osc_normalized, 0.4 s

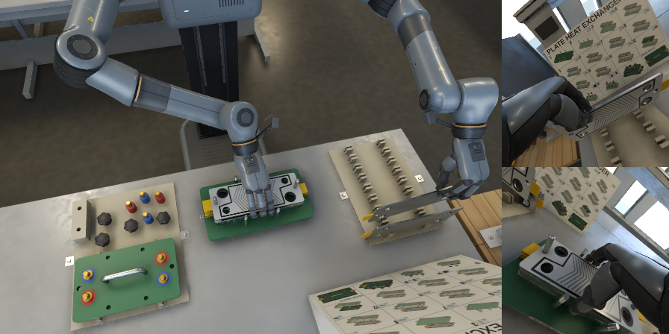R 597 19 53, 12 6 -99, 99 0 12, 86, tips 16 -3 124, 29 101 125, 6 97 125, -17 99 121. L 730 425 150, 10 -10 -99, -100 -2 -9, 0, tips 16 -39 123, 24 -53 125, 6 -53 123, -13 -42 57. Base. Camera 942 -108 803, -50 14 -86, 24 97 2

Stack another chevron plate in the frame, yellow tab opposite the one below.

[0.004, 0.002, 0.083, 0.000, 0.000, 0.000, -0.87, 0.000, -0.051, -0.006, -0.002, 0.037, -0.012, 0.000, 0.037, -0.001, 0.006, 0.030, -0.002, -0.060, -0.135, 0.373, -0.170, -0.099, 0.147, 1.00, 0.000, 0.000, 0.000, 0.000, 0.000, 0.000, 0.000, 0.000, 0.000, 0.000, 0.000, 0.000, 0.000, 0.000, 0.000]
